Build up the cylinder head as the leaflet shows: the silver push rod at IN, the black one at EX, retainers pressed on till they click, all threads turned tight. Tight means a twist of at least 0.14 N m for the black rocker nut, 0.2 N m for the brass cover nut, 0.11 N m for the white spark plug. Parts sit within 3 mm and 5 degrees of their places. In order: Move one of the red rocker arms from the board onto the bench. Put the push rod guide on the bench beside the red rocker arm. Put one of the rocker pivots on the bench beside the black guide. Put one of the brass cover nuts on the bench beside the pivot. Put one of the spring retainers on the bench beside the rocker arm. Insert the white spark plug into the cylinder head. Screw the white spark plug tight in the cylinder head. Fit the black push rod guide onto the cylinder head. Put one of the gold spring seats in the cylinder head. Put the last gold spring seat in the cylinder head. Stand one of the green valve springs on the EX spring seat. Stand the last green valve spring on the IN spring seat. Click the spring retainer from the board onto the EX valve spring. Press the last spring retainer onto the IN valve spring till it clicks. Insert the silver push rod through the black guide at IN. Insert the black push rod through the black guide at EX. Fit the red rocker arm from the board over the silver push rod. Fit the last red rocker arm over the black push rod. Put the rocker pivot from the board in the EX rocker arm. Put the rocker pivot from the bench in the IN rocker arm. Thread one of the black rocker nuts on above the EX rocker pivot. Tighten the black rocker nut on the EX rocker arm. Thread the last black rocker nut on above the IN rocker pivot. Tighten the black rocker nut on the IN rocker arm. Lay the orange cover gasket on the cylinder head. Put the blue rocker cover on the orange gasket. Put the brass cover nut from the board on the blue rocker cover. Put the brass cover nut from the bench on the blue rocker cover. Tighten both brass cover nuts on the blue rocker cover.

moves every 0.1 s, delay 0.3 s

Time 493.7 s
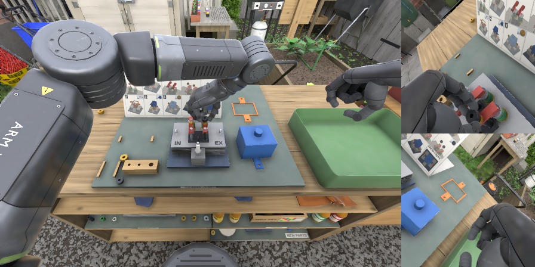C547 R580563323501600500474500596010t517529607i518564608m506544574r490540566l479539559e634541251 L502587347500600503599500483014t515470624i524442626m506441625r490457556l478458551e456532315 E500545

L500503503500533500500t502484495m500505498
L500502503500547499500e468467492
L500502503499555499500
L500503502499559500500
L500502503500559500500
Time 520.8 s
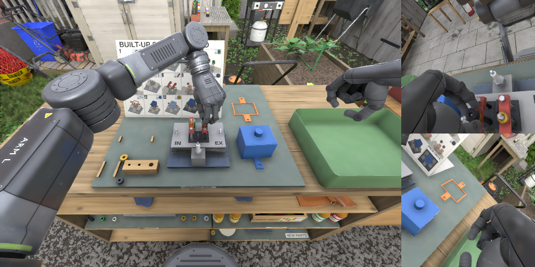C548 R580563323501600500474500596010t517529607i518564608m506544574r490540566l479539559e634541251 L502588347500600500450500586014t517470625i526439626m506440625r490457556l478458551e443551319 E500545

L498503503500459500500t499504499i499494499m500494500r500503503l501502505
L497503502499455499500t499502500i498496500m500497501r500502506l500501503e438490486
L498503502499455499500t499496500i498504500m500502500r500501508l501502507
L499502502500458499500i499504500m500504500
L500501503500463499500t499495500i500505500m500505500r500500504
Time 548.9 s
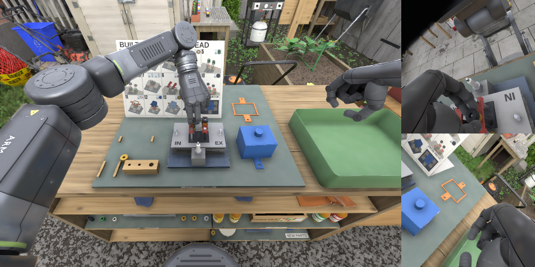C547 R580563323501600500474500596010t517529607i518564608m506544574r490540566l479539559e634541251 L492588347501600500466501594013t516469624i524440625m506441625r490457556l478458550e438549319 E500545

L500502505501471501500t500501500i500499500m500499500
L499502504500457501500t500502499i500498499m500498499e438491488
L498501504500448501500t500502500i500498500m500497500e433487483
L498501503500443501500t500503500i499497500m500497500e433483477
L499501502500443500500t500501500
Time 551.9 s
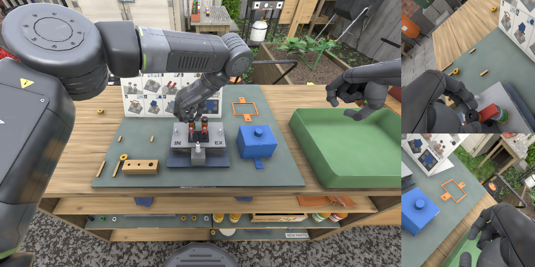C548 R579562323501600500474500596010t517529607i518564608m506544574r490540566l479539559e634541251 L491587347500600500600500503017t515471624i524439625m507439626r490460566l478461559e451527314 E500545

L500502502500547499500t501488497i499508498m500506498r500500497l501500497e470471489
L500502502500554499500m500506498r500500497l501499497
L499502502500558499500t500487496r500500497
L500502502500558500500t500485495i498508497m500507497r500500497l500500498
L500502502500557500500t500483494i498509497r500499497l500500498
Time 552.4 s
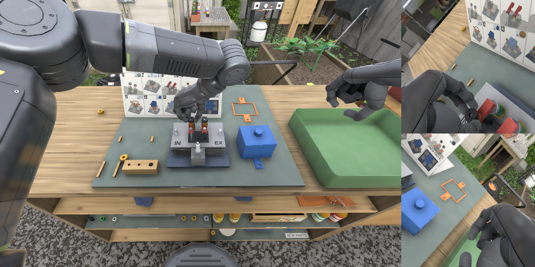C547 R579563324501600500474500596010t517529607i518564608m506544574r490540566l479539559e634541251 L491588347500600500586500449014t516469624i524440625m506439625r490460562l479461556e440520312 E500545

L500502502499556499500
L500502502499557499500r499499498l500499499e446504483
L500502502500556499500r499499498l500499499
L500502502500550499500
L500502503499545499500
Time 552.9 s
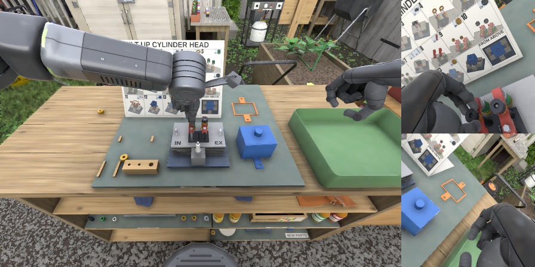C547 R580563324501600500474500596010t517529607i518564608m506544574r490540566l479539559e634541251 L491588347500600500498500400013t516469624i524441626m506440625r490459558l479460552e413524308 E500545

L500501503499541500500r500498499l500499499
L500501503499540500500e485509494
L499502503500539500500e489509496
L499502504500540499500
L499501504500543500500
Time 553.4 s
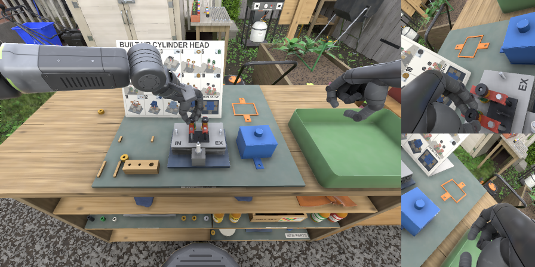C547 R580563324501600500474500596010t517529607i518564608m506544574r490540566l479539559e634541251 L492588347500600500423500436013t515469624i524441626m506440625r490458556l478459551e402534306 E500545

L499501504500546500500e509516508
L499502504500550500500e520511512
L500502504500555500500e531507515
L500502505501558500500e540503516
L500502506501558500500e545498514
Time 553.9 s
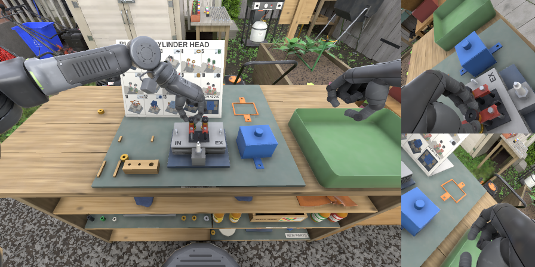C547 R580563324501600500474500597010t517529607i518564608m506544574r490540566l479539559e634541251 L492588347500600500400500508013t515469624i524441626m506440625r490457556l478458551e409547312 E500545

L501502506501554501500e546493511
L501502507501546501500e537491506
L501501507500529501500
hold
Lt498483495m500506498
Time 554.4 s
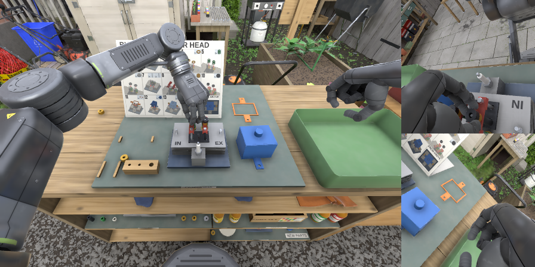C547 R580563323501600500474500597010t517529607i518564608m506544574r490540566l479539559e634541251 L491588347501600500444501583013t516469624i524441626m506440625r490457556l478458551e430549319 E500545

hold
Lt499488496i498508497m500505498
L501502506501499501500t500496499i499503499m500502499
L501502506501496501500t501501500i500499500m500500499
L501502506501484501500t501501500i500499500m500499500
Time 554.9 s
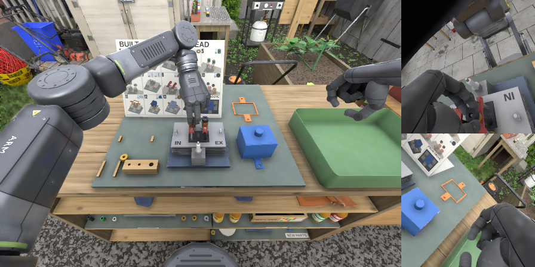C548 R580562323501600500474500597010t517529607i518564608m506544574r490540566l479539559e634541251 L491588347501600499467501594013t515468624i524440626m506440625r490457556l478458551e439549319 E500545

L500502505501471501500t500501500i500498500m500498500
L499501504500458501500t500502500i500498500m500497500e440492489
L499501503500448501500t500504500i500497500m500496500e433488483
L499501503500443500500
L499501502500443499500t500501500i500497500m500498500r500501501l500501501e439481475
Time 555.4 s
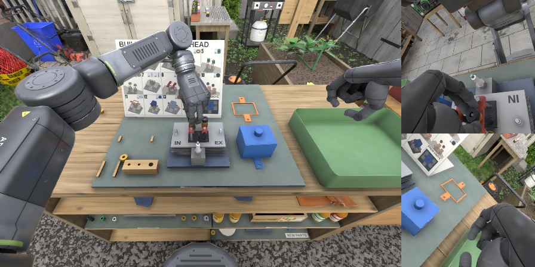C548 R580562323501600500474500597010t517529607i518564608m506544574r490540566l479539559e634541251 L491588347500600500447500585018t516471624i524438626m506438625r490457556l478458551e432549319 E500545

L500503504500446499500t500499500
Re504513487 L500503504500451500500m499498501e464463475
L500503504500456500500m499498501e476456477
L500501503500460500500i500499500r500500502l501500501e486453479
L499501503500462500500t499500500m500499500r500500503l500500503
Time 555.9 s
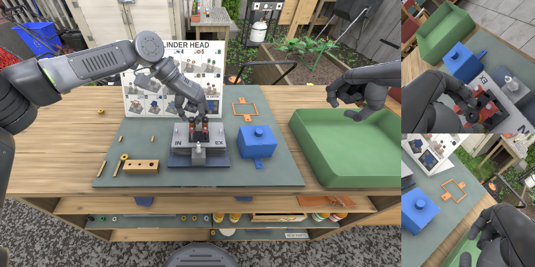C547 R580563324501600500474500596010t517529607i518564608m506544574r490540566l479539559e634541251 L492588347500600500400500504024t516474624i524434626m507435624r490458557l478459551e406545311 E500545

L499500503500463500500i500498500r500500503l500500503
L499501503500462500500r500500503l500500503e506463488
L499500503500461500500r500500503e509475494
L500500503500458500500l500500502
L500500503500452499500r500500502
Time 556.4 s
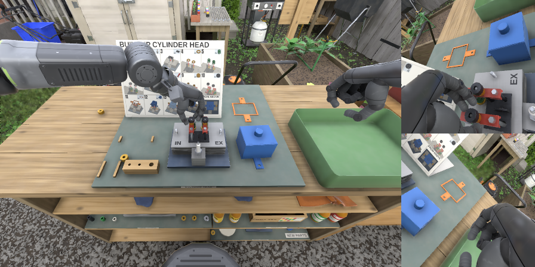C547 R580563324501600500474500597010t517529607i518564608m506544574r490540566l479539559e634542251 L492588347499600500428499431025t515473624i524433626m506433625r490458560l478459554e404525304 E500545

L500500503500447500500r500500502l500500502e540471502
L500500503500444500500
L500501503500443501500e553478503
L500501502499442501500r500501501
L500501502499442500500e551491502
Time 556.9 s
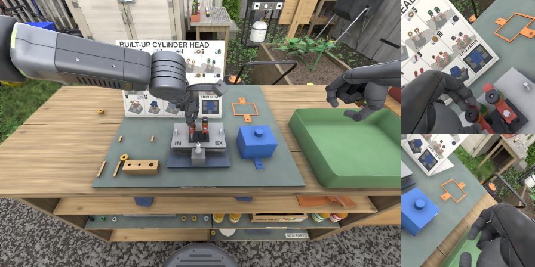C548 R580563323501600500474501596010t517529607i518564608m506544574r490540566l479539559e634542251 L491588347500600500504500400025t515473624i524433626m506433625r490458564l478460557e421518308 E500545

L501502501499442500500r500501501l501501501
L501502501499443501500t500496500i499506500m501505500r500501501l501501502
L501502502499449500500t500495500e528510504
L501501502499460500500i500507500m500505500e515513505
L501502502499479500500t500501500i500507500m500505500
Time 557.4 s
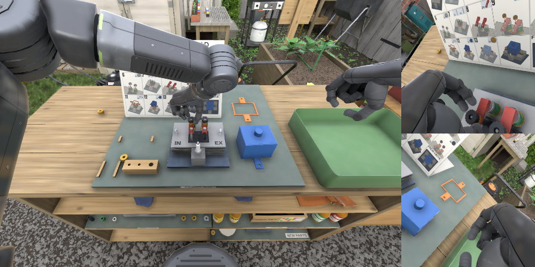C547 R579563324501600500474500597010t517529607i518564608m506544574r490540566l479539559e634541251 L491588347501600501583500445025t515473624i524433626m506433625r490459565l478460558e442518311 E500545

L500502503t500501500i500505500m500506500
Lt501491498i499505498m500504498l500500499
L502502502500506500500t502479494i498508496m499507496r500500497l500500498
L502502502500519500500t504469488i498512494m499511493l501500497e490476491
L501501503500534499500i497514495m499512494r500500497
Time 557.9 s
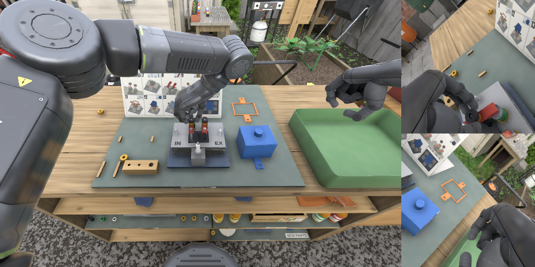C547 R579563323501600500474501596010t517529607i518564608m506544574r490540566l479539559e634541251 L491588347500600500600500499016t515472625i524441626m507440626r490460566l479461560e451526314 E500545

L499501502500547499500t503473489i497515494m499513494r500500497l501499498e469470488
L499501503500554499500t501479493i497512496m500510496r500500497l501500498
L499501503499555499500t501479492i498513495r500500497l500500498
L500501503499556499500t501475491i498514495m500510496r500500497l500500498
L500501502500557499500t501472488i497515494m499512494l500500498
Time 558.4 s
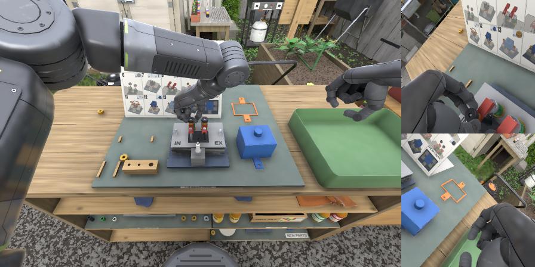C547 R579563324501600500474500596010t517529607i518564608m506544574r490540566l479539559e634542251 L491588347500600500589500455012t516468624i524440626m505440625r490460562l479460556e444521313 E500545

L500501502500556499500r500499498l500499498
L500501502500556499500r500499498l500499498e447504483
L500501502500555499500t500473489
L500501503500549499500
L500501503499543499500i498516494r499499499l500499499
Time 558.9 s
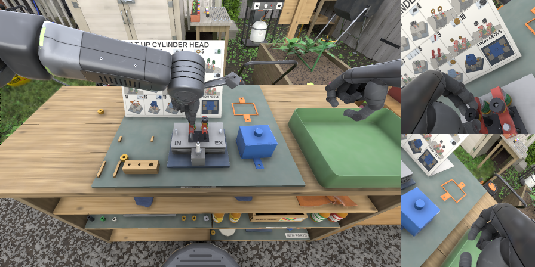C547 R580563324501600500474500596010t517529607i518564608m506544574r490540566l479539559e634542251 L491588347500600500508500400012t516468624i524441626m505441625r490460558l479460553e418521309 E500545

L500501503499541499500e479509491
L500501504500539499500
L500501504500539500500t499481493i497510496m501508496r500498499e489511497
L499501504500540500500t499478492i497511496m501509496e495514501
L499501504500542500500t500475490i497512495m501511495e500516504
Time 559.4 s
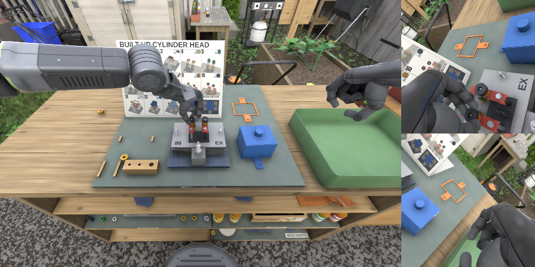C547 R580563323501600500474500596010t517529607i518564608m506544574r490540566l479539559e634542251 L492588346500600499429500430012t516468624i524441625m505441625r490458556l478458551e402531305 E500545

L499501504500544500500t500472489i497514495m500512495
L500501504500549500500
L500501505499554500500e530509515
L500501505499557500500e538503515
L501501505500557501500e543498513
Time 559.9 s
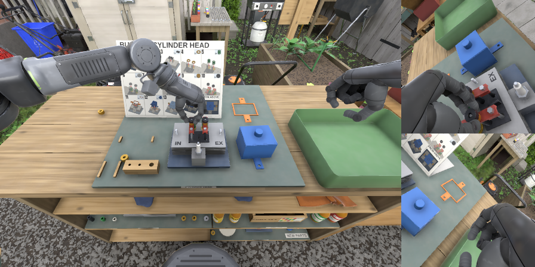C547 R580563324501600500474500597010t517529607i518564608m506544574r490540566l479539559e634542251 L492588347500600500400500497012t516468624i524442625m506440625r490457555l478458551e405544310 E500545

L501501506500553501500t496474489i497516493e544496510
L501501506500546501500e538491506
L501501506500529501500t492474489m500509495
hold
Lt489475489
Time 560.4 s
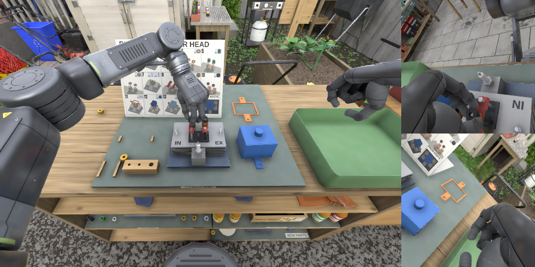C548 R580562323501600500474500597010t517529607i518564608m506544574r490540566l479539559e634542251 L492588347501600500441501581011t521467624i525440626m506442625r490457555l478458551e429549318 E500545

hold
Lt495482493i496513495m500507497
L500501505500499500500t497494498i498504499m500503499
L500501505500498500500t500501500i500499500m500499500
Lt499501500
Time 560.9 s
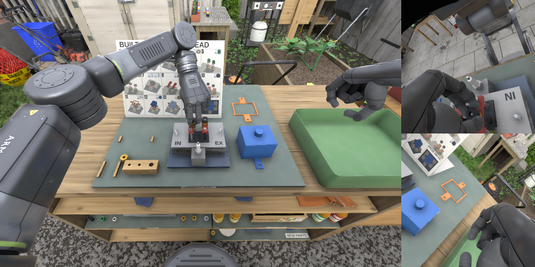C547 R580563323501600500474500596010t517529607i518564608m506544574r490540566l479539559e634542251 L492588347500600500463500593010t522466624i526440626m505442624r490457555l478458551e438548319 E500545

L500501505500498501500t499502500i500499500m500498500
L499502505500490500500t499502500i500498500m500498500
L498502505500479500500t498505500i500493499m500494500r500501501l500501501
L497503504499467500500t495505500i499494499m501493500r500501502l500500503
L498503503499459500500t494503500i498497499m501493500r500502506l500501504e441492486
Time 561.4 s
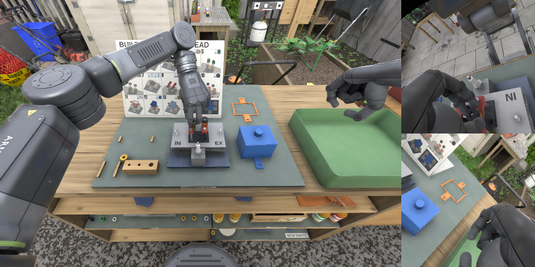C547 R580563323501600500474500596010t517529607i518564608m506544574r490540566l479539559e634542251 L491588347500600500459500591015t523469624i526438626m505440625r490457555l478458551e435549319 E500545

L498503503500455500500i498500500m501498500r500501504l501503504
L499502502500455500500t496498500i499502500m501502500r500502508l501502506
L499502503500458499500t498496500i500504500m500504500r500501506e450485478
L500502506500464499500i500504500m499504500
L501503508500477499500t500497500i500504500m498498500
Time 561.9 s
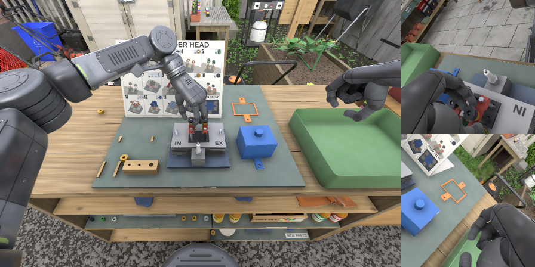C547 R580563323501600500474500596010t517529607i518564608m506544574r490540566l479539559e634542251 L491589346499600500411499546026t517474624i524433625m507432625r490459561l478461556e413548314 E500545

L501505508500490500500t500497501i500504501
Li500504500
L499506506500502502500t500496500i500505500
L499505505500515502500t500494498i499504499m499500501
L499505505500530502500t501484494i498509497m499505499r500500497l500500498e513499506
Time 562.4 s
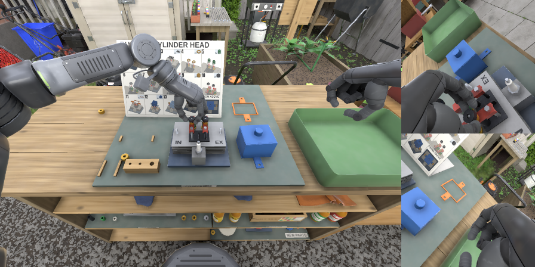C547 R580563324501600500474500597010t517529607i518564608m506544574r490540566l479539559e634542252 L491588347502600500400502505017t515469625i524438626m507435624r490460566l479461560e405546311 E500545

L499506505500544502500t502475490i497515494m500509497l501500497e526500511
L500505506501552501500t501474489i496518493r500500497e539499515
L501505507500553501500t499476490r500500497l501499497e544496513
L501503507500547501500t496477490i496518493r500500497
L501503507501530501500t493478491r500500497l500500498
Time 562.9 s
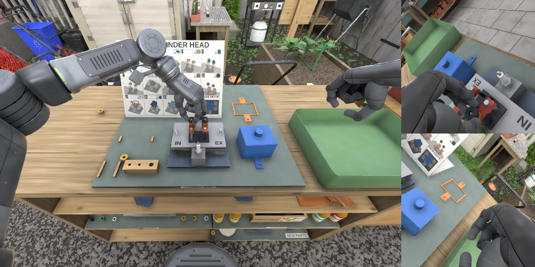C547 R580563324501600500474500597010t517529607i518564608m506544574r490540566l479539559e634542251 L491588347501600500413501550011t519465624i525438626m505438623r490460564l479461557e419549316 E500545

Lt491479491m500508497r500500497l500500498
L501503507500503500500
Lt491479491r500499497l500499498
hold
Lt494485494i498513495m501506498
